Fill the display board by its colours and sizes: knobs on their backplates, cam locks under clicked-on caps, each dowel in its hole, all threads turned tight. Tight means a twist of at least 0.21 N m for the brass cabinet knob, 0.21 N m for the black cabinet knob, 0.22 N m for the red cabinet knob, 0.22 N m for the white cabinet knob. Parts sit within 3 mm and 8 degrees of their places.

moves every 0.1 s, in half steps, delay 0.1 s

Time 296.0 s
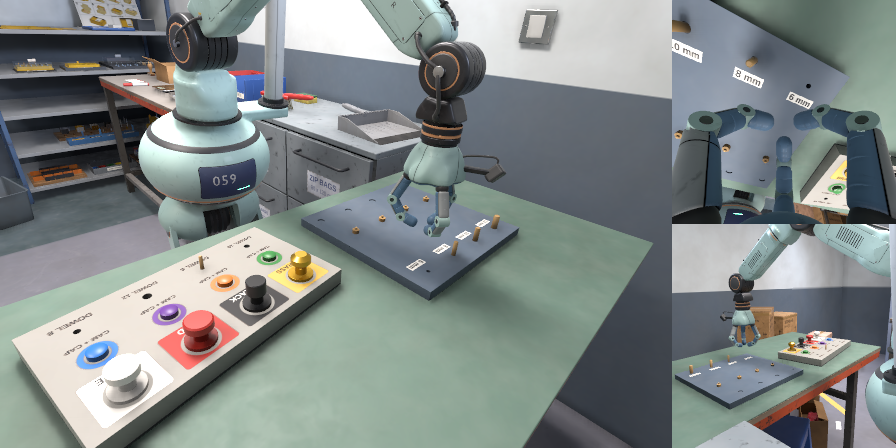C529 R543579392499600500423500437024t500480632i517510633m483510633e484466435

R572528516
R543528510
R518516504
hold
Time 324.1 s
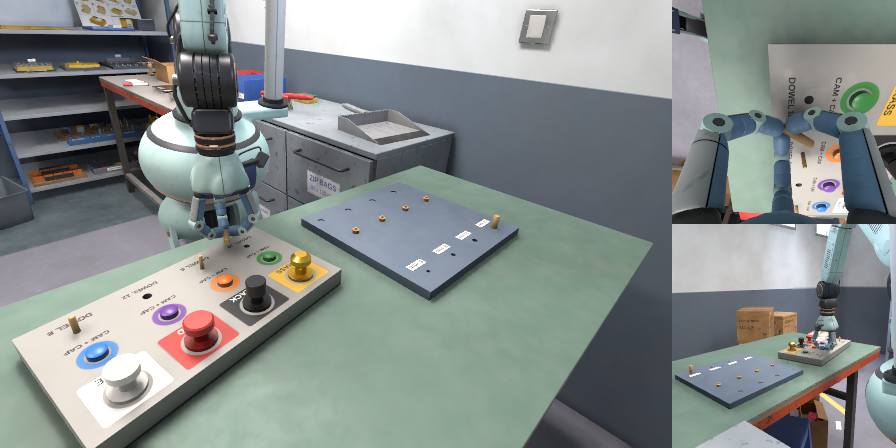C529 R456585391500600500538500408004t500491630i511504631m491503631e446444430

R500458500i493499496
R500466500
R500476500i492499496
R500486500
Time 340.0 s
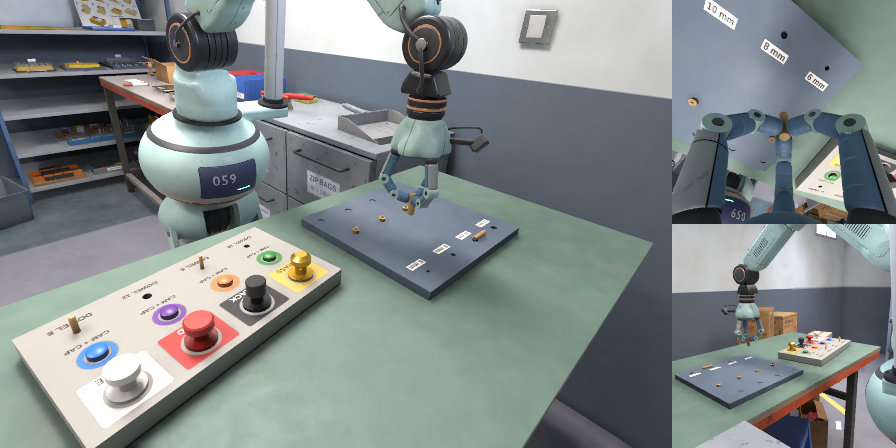C529 R533571399501600500432501427006t500490631i509506631m489506632e479456441

R404496456
R404498456
R402500456
R404500456
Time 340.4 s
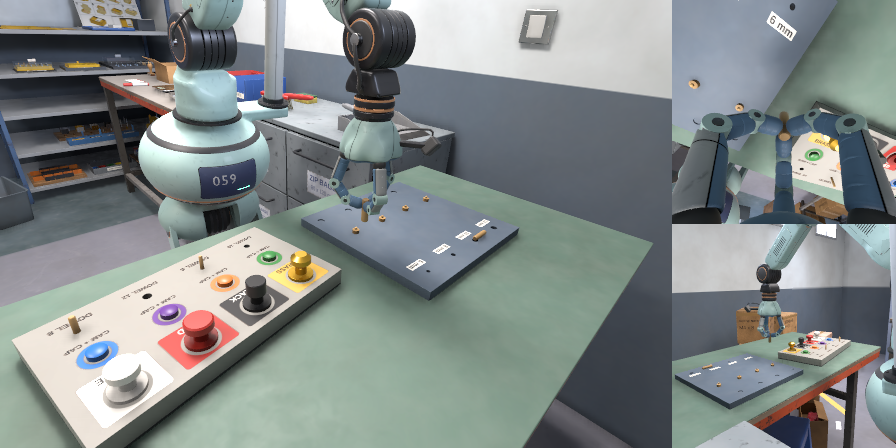C529 R512570389501600500432501427006t500490631i509506631m489506632e469450437

R406502456
R404502456
R404504456
R406504456
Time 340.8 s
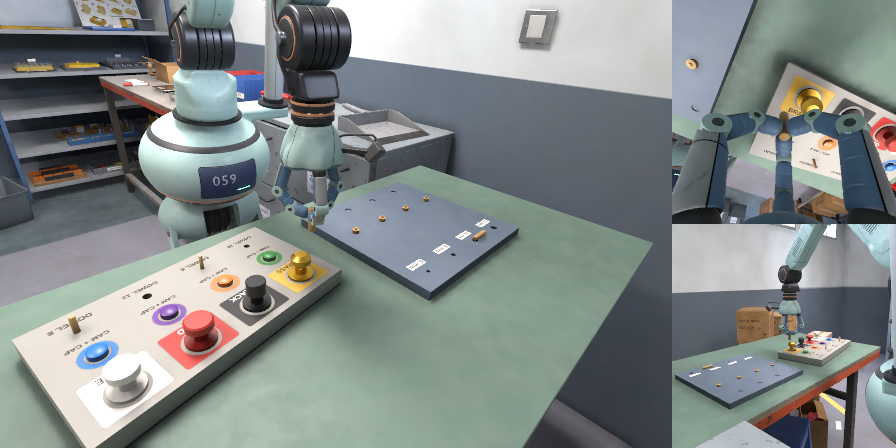C529 R491571379501600500432501427006t500490631i509506631m489506632e459447433

R406506458
R404508456
R404510456
R406512456
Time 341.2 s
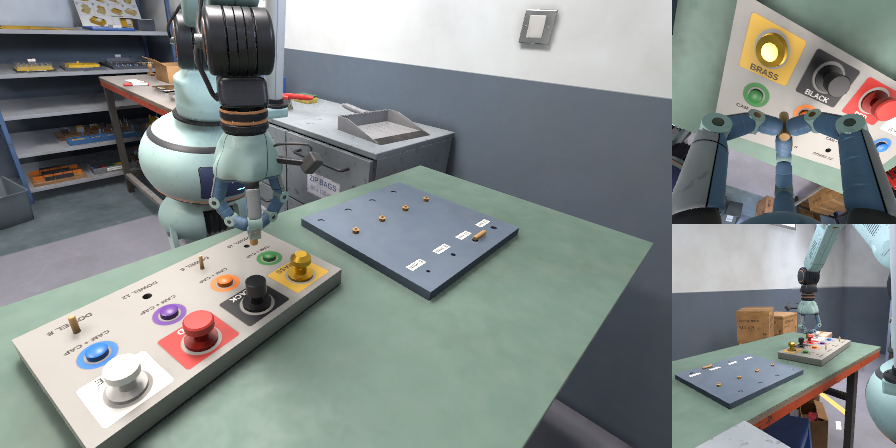C529 R470572370501600501432501427006t500490631i509506631m489506632e450447428

R408514458
R404516458
R410520458
R416526461
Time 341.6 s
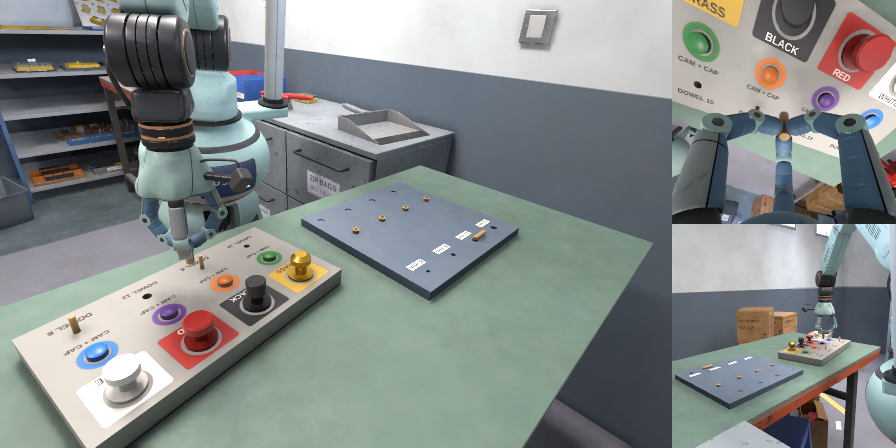C529 R449575360501600500432501427006t500490631i509506631m489506632e441450422

R437528471
R460528483
R483516491498500502500
hold
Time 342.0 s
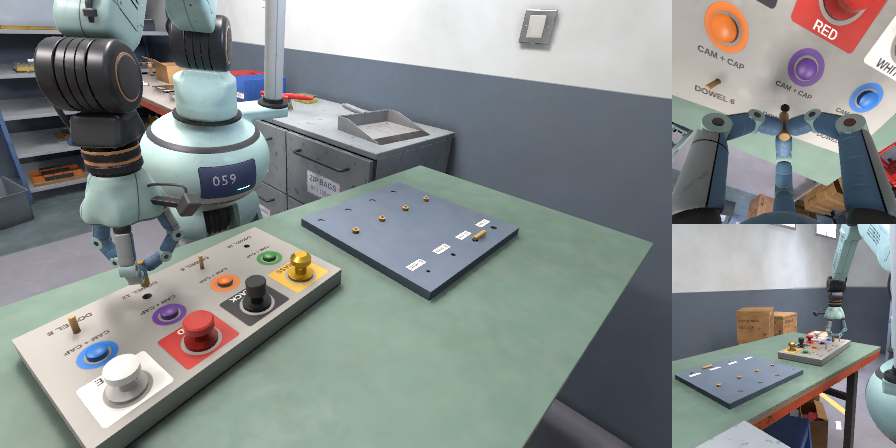C529 R438581355501600501432501427006t500490631i509506631m489506632e435455416

hold
R500500502
hold
hold
R502512500
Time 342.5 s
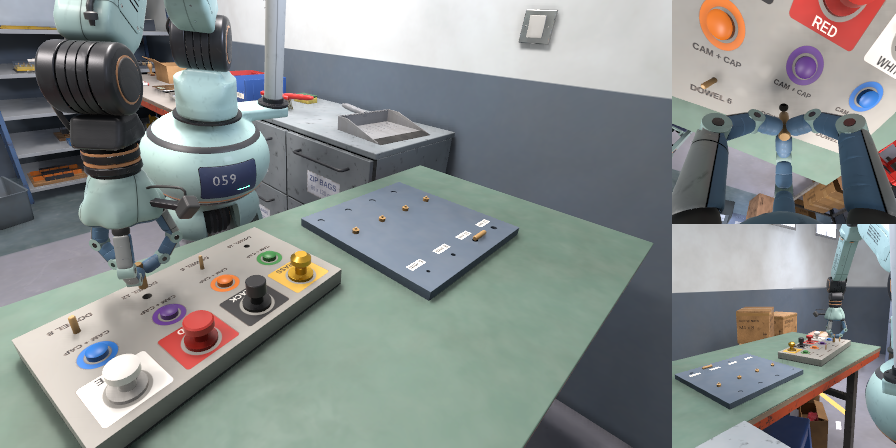C529 R437581355500600500432500427006t500490631i509506631m489506632e435456415

R504522500
R504520500
R502510498
R500508500i475484471m527485469
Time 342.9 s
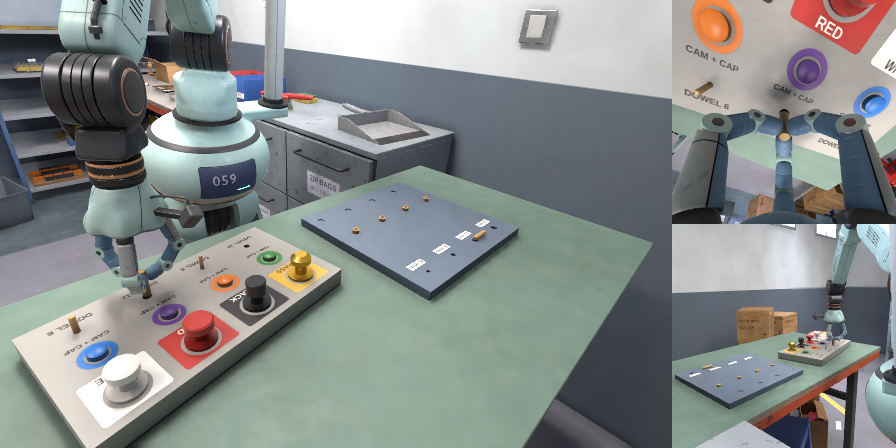C529 R438585355500600500432500427006t500490631i509506631m489506632e435458414

R500510500
R500516500
R500524500
R500530500
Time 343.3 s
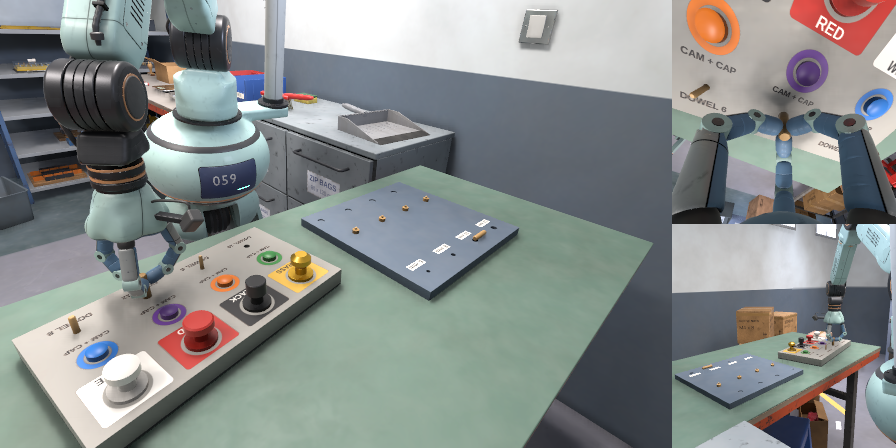C529 R438586355500600500432500427006t500490631i509506631m489506631e435459413

R500536500i474484471m527484471
R500538500
R500534500
hold
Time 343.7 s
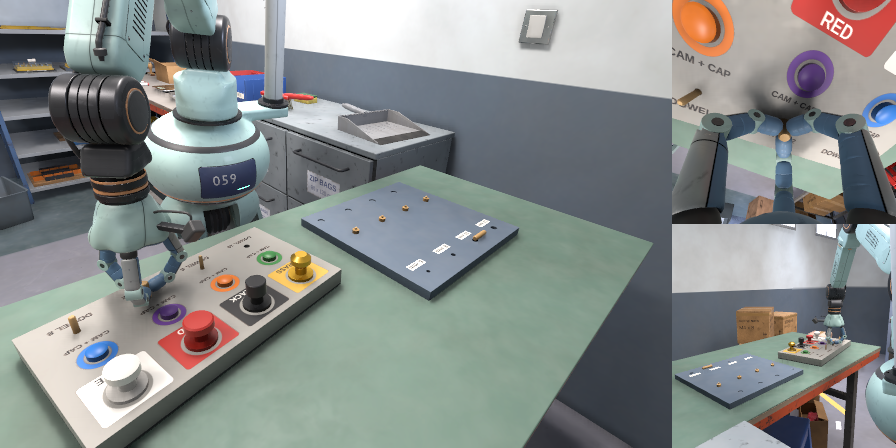C529 R438590355500600499432500427007t500490631i509506631m489506631e435461411

hold
R500518500
R500512500
R500510500
hold
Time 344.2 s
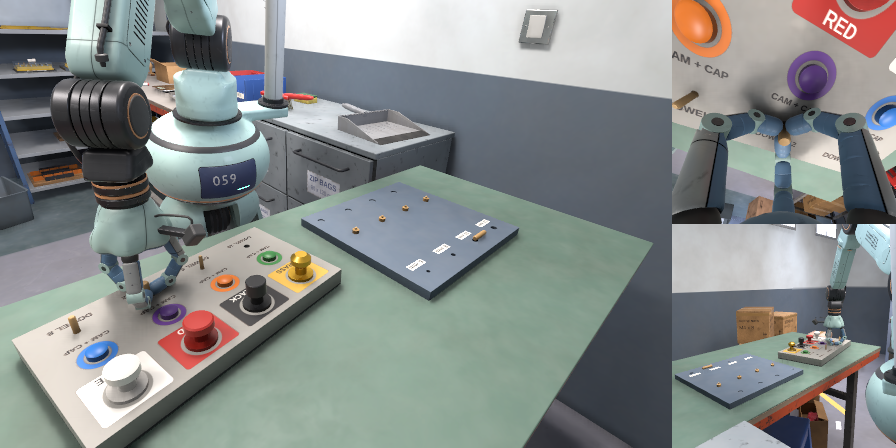C529 R438591355500600499432500427007t500490631i510505631m489505631e435461411

hold
R500506500t500511492i485491488m517491487
R500502500t500499500i499500500m501500500
R500502500t500498500i501501500m499501500
R500498500t500496500i503502500m497502500
R500480500t500489501i509505500m491506500
R504462502t500488501i511507501m489507500
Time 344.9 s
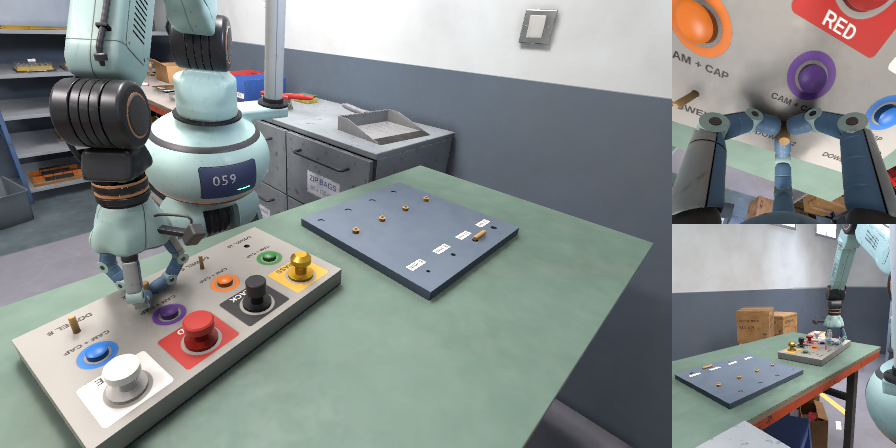C529 R438590355500600500432500427011t500487631i511506631m487506632e435461411

R529454513i508505501m493505500
R559456527t500497500
R579468535m500501500
R592482538
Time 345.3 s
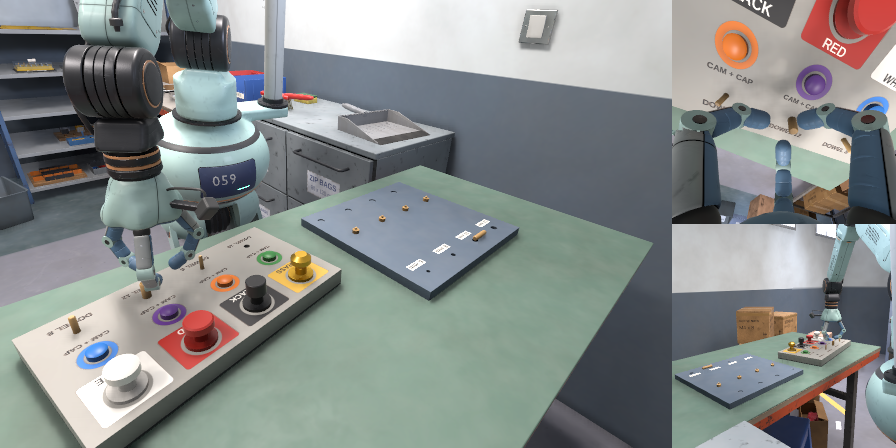C529 R444581358500600500432500427033t500476632i521512632m478512632e438455417

R598488540
R598492542502502500500
R598494542
R596496542
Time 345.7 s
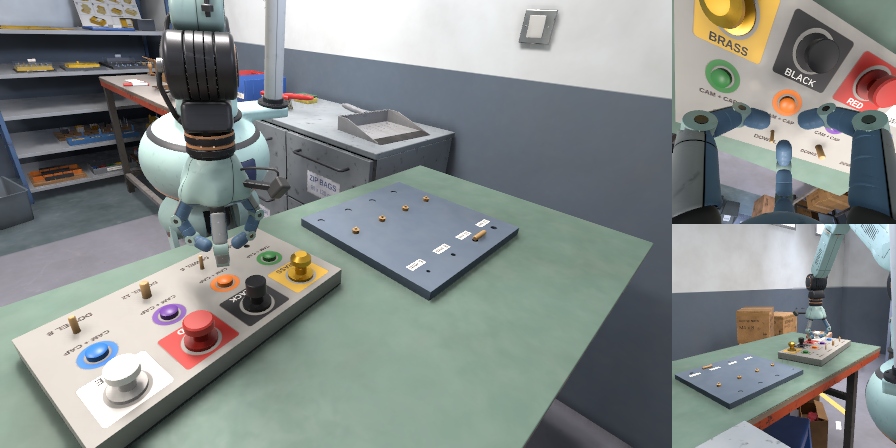C529 R465578366500600500431500427033t500476632i521512632m478512632e448451423

R596496542
R598496544
R600498543500502498500
R598500542
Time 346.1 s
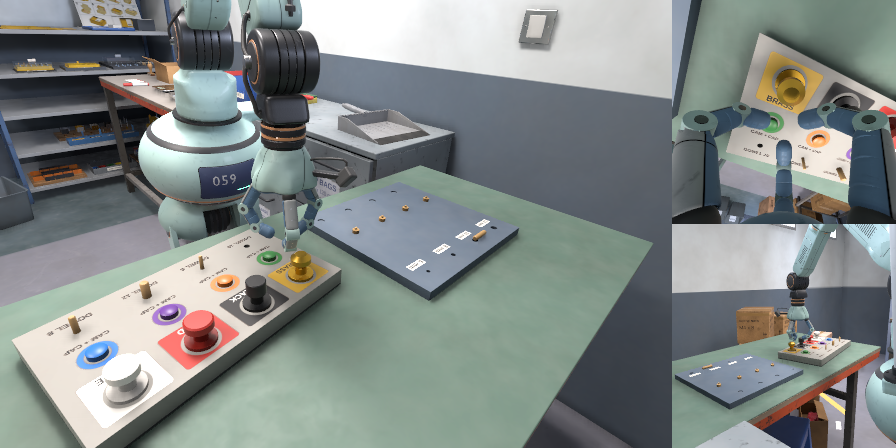C529 R486577376499600500431500427033t500476632i521512632m478512632e458451428

R598500542
R598500542
R596500542
R596502542
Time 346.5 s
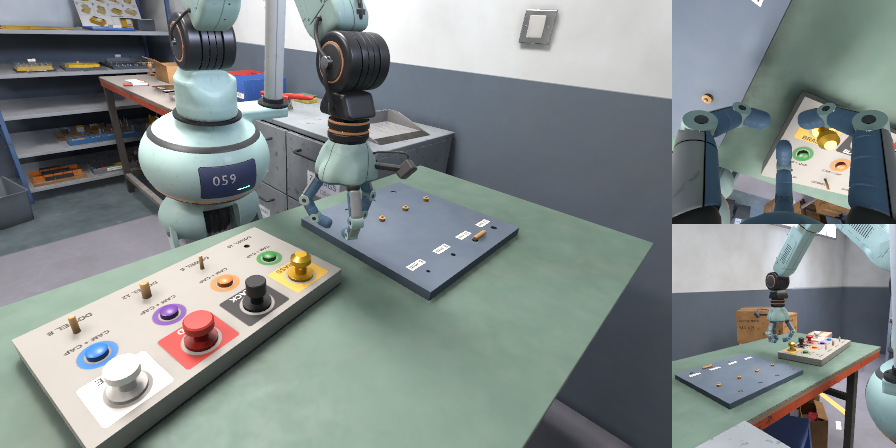C529 R505577384499600500430500428033t500476632i521512632m478512632e468453433

R598504542500502498500
R598504542
R596506540
R598508542
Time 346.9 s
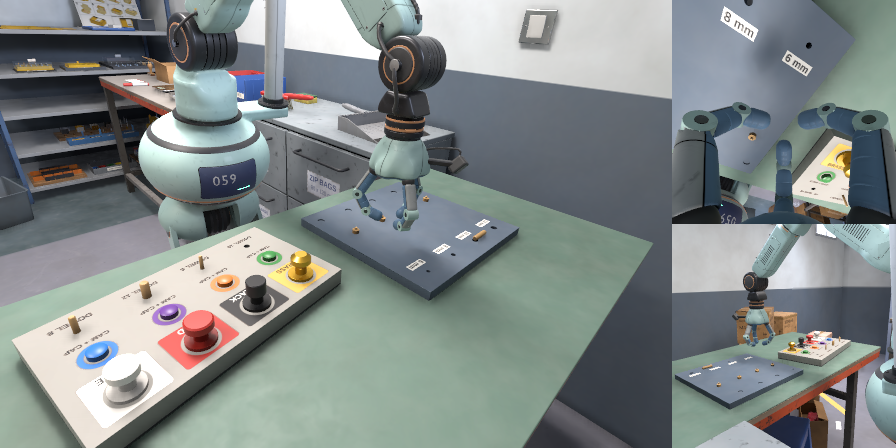C529 R530577395500600500430499429033t500476632i521512632m478512632e478458437

R598510542
R596512542502502500500
R596516542
R596520542500502498500
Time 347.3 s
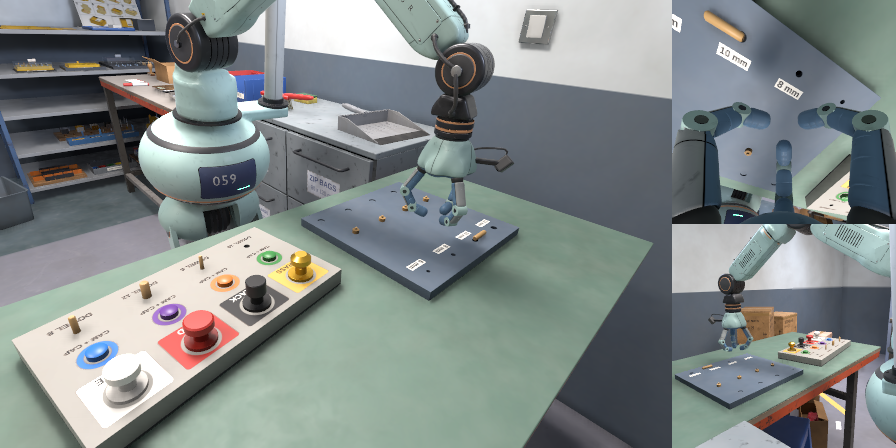C529 R551580404499600500429500429033t500476632i521512632m478512632e490468441

R594526540
R583528535
R563532527
R540530517
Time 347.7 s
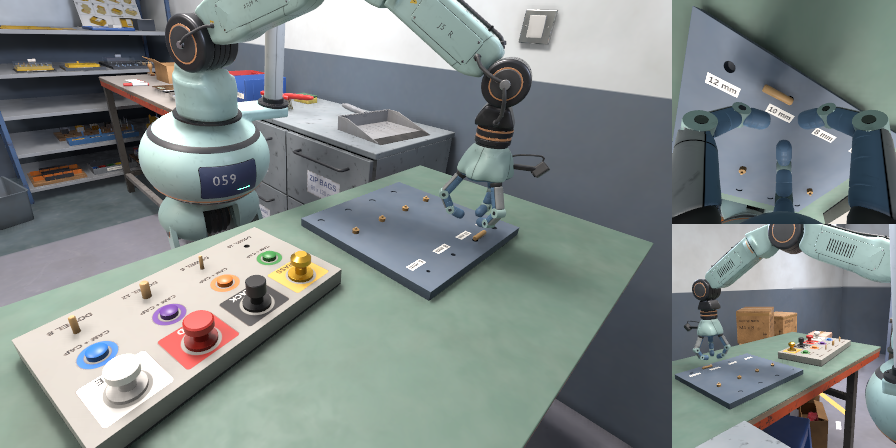C529 R571585413499600500429500430033t500476632i521512632m478512632e501483445

R517518507
hold
hold
hold
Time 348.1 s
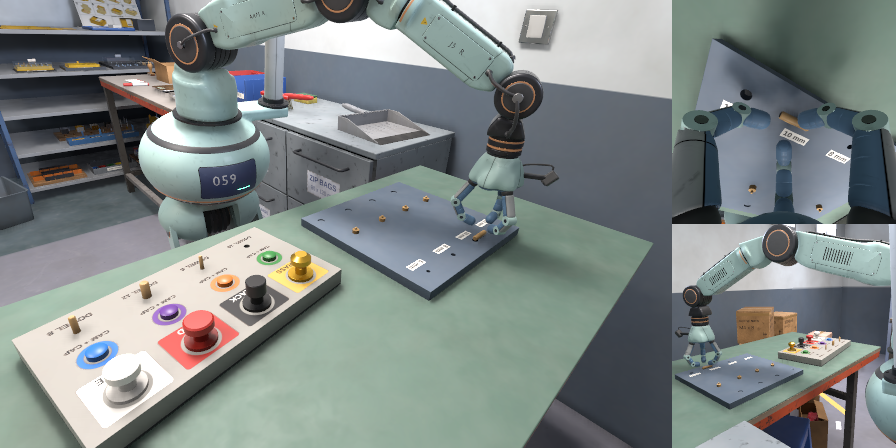C529 R576589415500600500429500430033t500476632i521512632m478512632e504489446

hold
R502512498t500505500i496498500m504498500
R502524496
R502526498
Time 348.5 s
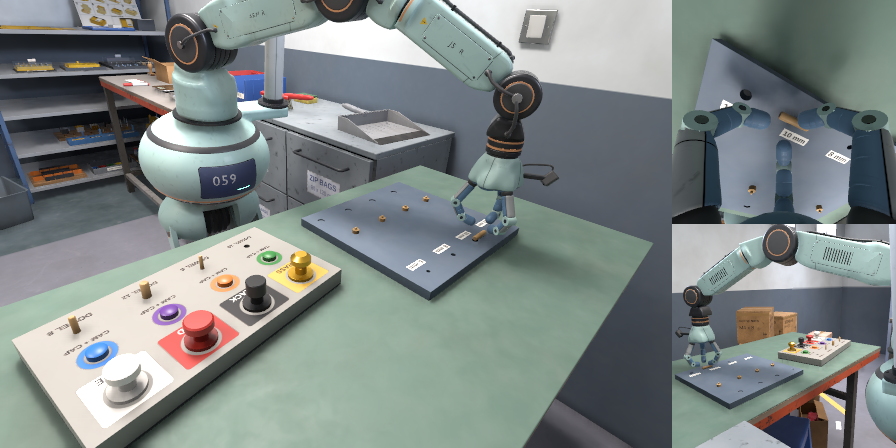C529 R576590415500600500429500430031t500477632i520512632m479512632e504490446

R502520500t500503500i496498500m504498500
R500510500t500503500i496498500
Rt500503500i496498500m504498500
Rt500503500i496498500m504498500
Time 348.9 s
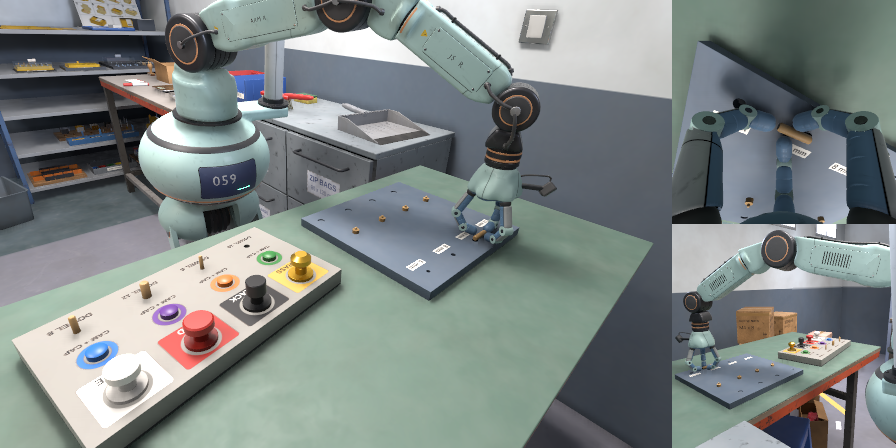C529 R577594415500600500429500430020t500482632i516509632m484510632e505493446

Rt500503500i496497500m504498500
Rt500504500i496497500m504498500
Rt500504500i496497500m504498500
Rt500499500i499500500m500499500
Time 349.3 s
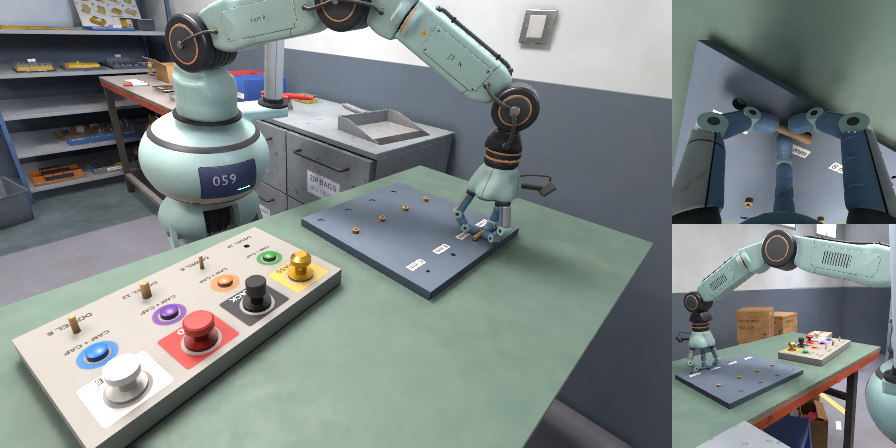C529 R577594414500600500429500430012t500485632i512507632m487508632e505493446

R500500500t500500499i497499498m502498498
R500496500t500503498i495498496m505497496
R500488500t500505497i493497495m507496495
R500480500
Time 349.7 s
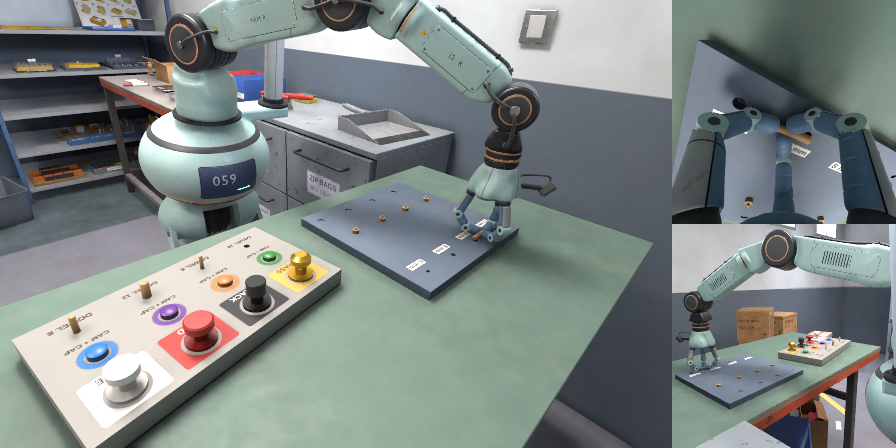C529 R577594414500600500429500430009t500487632i510505632m488506632e505493446

R500474500t500502499m506498496
R500468500
R500464500m506499497
R500458500
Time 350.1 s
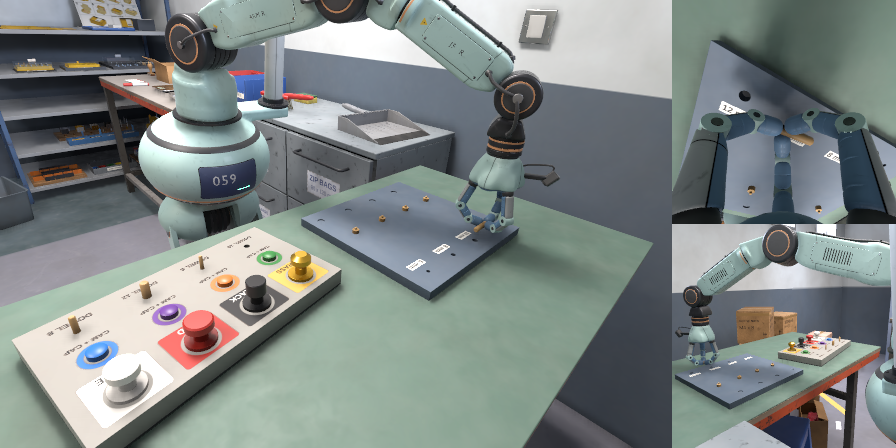C529 R577588414500600500429500430006t500490630i510504631m489504631e504489446

R500458500
R500466500m507500496
R500474500
hold
